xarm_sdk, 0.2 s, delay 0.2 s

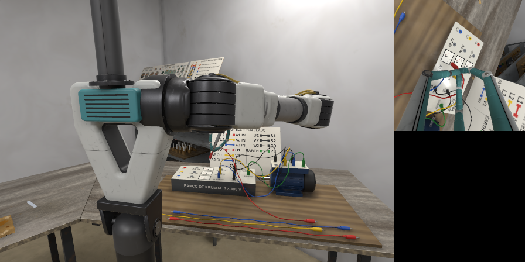R 633 -88 1126, 22 39 -89, 97 -4 23, 0, tips 0 -3 197, 5 1 200, -4 1 201. Base. Camera -462 -307 1461, 94 26 -21, 26 -97 -3
arm.set_servo_cartesian([633.1, -88.5, 1126.4, 165.7, -22.5, 93.4])
arm.set_gripper_position(0)
arm.move_thumb(0.0, -3.3, 196.9)
arm.move_index(5.0, 1.2, 200.4)
arm.move_middle(-4.1, 1.2, 200.6)
base.move(0.0, 0.0, 0.0)

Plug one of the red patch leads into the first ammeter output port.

arm.set_servo_cartesian([672.7, -122.8, 1133.5, 153.0, -13.2, 111.7])
arm.set_gripper_position(271)
arm.move_thumb(0.0, 21.6, 185.6)
arm.move_index(-34.7, -20.1, 175.5)
arm.move_middle(35.8, -20.9, 175.6)
base.move(0.0, 0.1, 0.0)
